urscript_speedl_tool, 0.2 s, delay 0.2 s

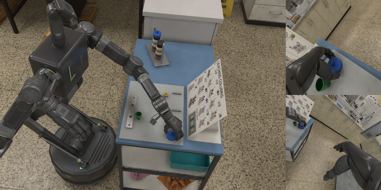R -237 857 560, 0 100 0, 95 0 -32, 96, tips 15 -12 123, 21 106 124, 4 106 125, -13 107 122, -28 104 102. L 207 1260 789, 0 100 0, -86 0 51, 52, tips 15 -12 124, 24 -80 125, 6 -80 125, -10 -41 56, -22 -41 51. Base. Camera 1283, 3 76 65, 100 -3 0

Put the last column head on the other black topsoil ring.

speedl(in_tool([0.000, 0.000, 0.000, 0.00, 0.00, 0.00]), a=5) # right
rq_move(0) # right
set_thumb([0.000, 0.000, 0.000]) # right
set_index([0.000, 0.000, 0.000]) # right
set_middle([0.000, 0.000, 0.000]) # right
set_ring([0.000, 0.000, 0.000]) # right
set_little([0.000, 0.000, 0.000]) # right
speedl(in_tool([-0.050, 0.045, -0.152, 0.00, 0.00, -0.05]), a=5) # left
rq_move(156) # left
set_thumb([0.000, 0.000, 0.000]) # left
set_index([0.000, 0.000, 0.000]) # left
set_middle([0.000, 0.000, 0.000]) # left
set_ring([0.000, 0.000, 0.000]) # left
set_little([0.000, 0.000, 0.000]) # left
set_base([0.000, 0.000, 0.00])
